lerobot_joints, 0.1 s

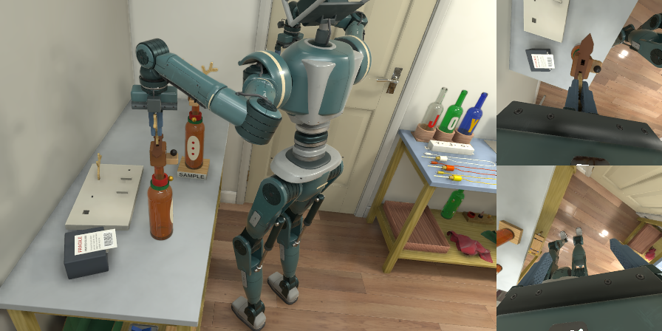R joints 111 57 -89 129 -69 97 -107, 326 -200 407, 0 0 -100, 0 -100 0, 110. L joints 82 140 -65 120 -74 104 -49, 97 543 413, 0 0 -100, -54 -84 0, 5. Torso joints 490. Base. Camera -658 946 926, 57 -58 -58, -65 -75 11
{"right_j1.pos": 111.3, "right_j2.pos": 57.3, "right_j3.pos": -89.3, "right_j4.pos": 129.1, "right_j5.pos": -69.3, "right_j6.pos": 97.0, "right_j7.pos": -106.8, "right_grip.pos": 100, "left_j1.pos": 81.9, "left_j2.pos": 140.5, "left_j3.pos": -65.0, "left_j4.pos": 120.3, "left_j5.pos": -74.2, "left_j6.pos": 103.9, "left_j7.pos": -49.4, "left_grip.pos": 5, "t1.pos": 489.8, "forward.pos": 0.0, "left.pos": 0.0, "turn_left.pos": 0.0}

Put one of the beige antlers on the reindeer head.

{"right_j1.pos": 111.3, "right_j2.pos": 57.3, "right_j3.pos": -89.3, "right_j4.pos": 129.1, "right_j5.pos": -69.3, "right_j6.pos": 97.0, "right_j7.pos": -106.8, "right_grip.pos": 100, "left_j1.pos": 82.3, "left_j2.pos": 140.8, "left_j3.pos": -66.8, "left_j4.pos": 121.2, "left_j5.pos": -75.4, "left_j6.pos": 102.6, "left_j7.pos": -49.6, "left_grip.pos": 0, "t1.pos": 489.9, "forward.pos": -0.2, "left.pos": 0.1, "turn_left.pos": 0.0}
